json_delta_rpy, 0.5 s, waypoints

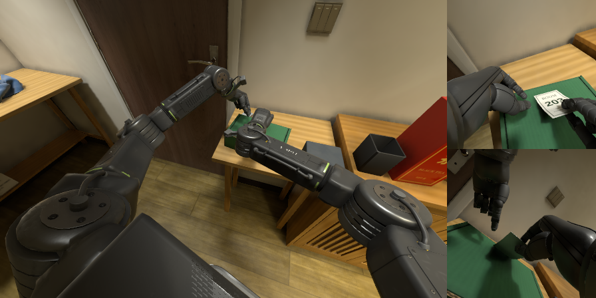R 612 196 126, 65 8 -75, 75 8 66, 0, tips 14 40 102, 13 49 104, 5 38 52, -9 36 47, -18 35 43. L 645 261 123, -4 -57 -82, -97 -19 18, 0, tips 13 -30 105, 13 -48 106, 5 -36 62, -8 -34 55, -18 -33 50. Base. Camera 121 45 508, 57 37 -73, 54 -84 0

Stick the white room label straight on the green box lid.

{"right": {"position": {"x": -13.0, "y": -1.9, "z": -22.8}, "rotation": {"roll": -0.1, "pitch": 0.2, "yaw": 0.1}, "thumb": {"thumb_x": 0.5, "thumb_y": 4.4, "thumb_z": -1.8}, "index": {"index_x": 0.9, "index_y": -5.1, "index_z": -1.2}, "middle": {"middle_x": 0.0, "middle_y": 0.1, "middle_z": 0.0}, "ring": {"ring_x": -0.2, "ring_y": 0.2, "ring_z": -0.3}, "little": {"little_x": 0.3, "little_y": 0.0, "little_z": 0.0}}, "left": {"position": {"x": 3.0, "y": -50.6, "z": -26.2}, "rotation": {"roll": -0.1, "pitch": -0.1, "yaw": 0.0}, "thumb": {"thumb_x": 0.1, "thumb_y": 0.2, "thumb_z": 0.0}, "index": {"index_x": -0.1, "index_y": -0.2, "index_z": 0.0}, "middle": {"middle_x": 0.0, "middle_y": -0.2, "middle_z": 0.0}, "ring": {"ring_x": 0.0, "ring_y": -0.1, "ring_z": -0.8}, "little": {"little_x": 0.5, "little_y": 0.0, "little_z": -0.7}}, "base": {"forward": -0.1, "left": 0.0, "turn_left": 0.0}}
